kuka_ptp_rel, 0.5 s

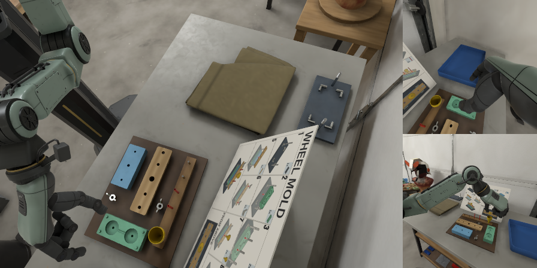R joints 110 19 103 -2 -79 40, -116 -611 191, 25 -32 -91, -79 -61 0, 44, tips 20 13 149, 19 99 150, 8 53 90, -14 49 80. Torso joints 701. Base. Camera 120 -783 714, 13 39 -91, 85 -52 -10

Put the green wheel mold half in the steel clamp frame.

PTP_REL {A1 -0.05, A2 -0.04, A3 0.08, A4 -0.04, A5 -0.04, A6 0.04}
GRIP(44.4)
SET_torso({t1 -44.1})
